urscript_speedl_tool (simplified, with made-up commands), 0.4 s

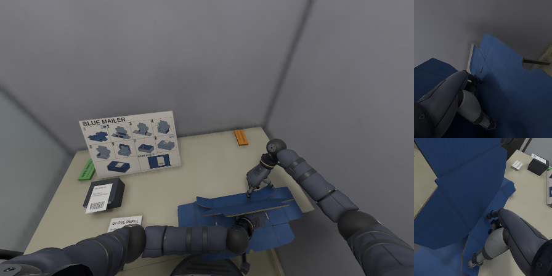R 236 646 279, 29 93 -23, -92 21 -33, 72, tips 15 -12 123, 15 105 123, 6 44 75, -10 40 66, -22 39 60. L 179 689 205, -7 80 59, -99 2 -15, 66, tips 15 11 122, 16 -98 126, 6 -44 75, -10 -40 66, -21 -39 60. Base. Camera 703, 0 73 69, 100 0 0

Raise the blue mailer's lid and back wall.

right: speedl(in_tool([0.000, 0.000, 0.000, 0.00, 0.00, 0.00]), a=5)
right: rq_move(71)
right: set_thumb([0.000, 0.000, 0.000])
right: set_index([-0.001, -0.018, 0.006])
right: set_middle([0.000, 0.000, 0.000])
right: set_ring([0.000, 0.000, 0.000])
right: set_little([0.000, 0.000, 0.000])
left: speedl(in_tool([0.000, 0.000, 0.000, 0.00, 0.00, 0.00]), a=5)
left: rq_move(118)
left: set_thumb([0.000, 0.000, 0.000])
left: set_index([-0.001, -0.004, -0.002])
left: set_middle([0.000, 0.000, 0.000])
left: set_ring([0.000, 0.000, 0.000])
left: set_little([0.000, 0.000, 0.000])
set_base([0.000, 0.000, 0.000])
